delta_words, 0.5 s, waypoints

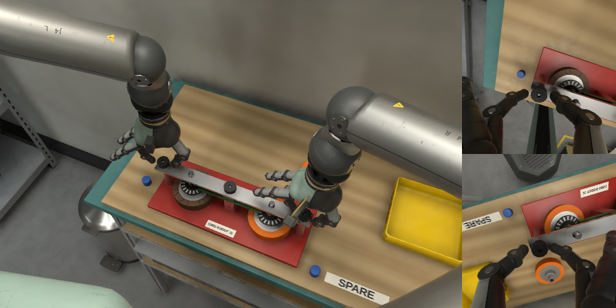R 124 714 357, -6 100 5, -81 -8 58, 34, tips 0 -27 145, 23 102 130, 0 25 147, -23 102 130. L -178 714 494, -8 100 1, 98 8 -20, 35, tips 0 27 145, 23 -103 129, 0 -25 147, -23 -102 129. Base. Camera 838, -3 82 58, 100 4 0

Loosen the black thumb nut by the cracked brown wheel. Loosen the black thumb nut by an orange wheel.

R left 1 up 1 away 1 cw 63 tipleft 1 close 1t500500500i500500500m500500500r500500500 L left 1 cw 58 open 1t500500500i500500500m500500500r500500500 B500500500
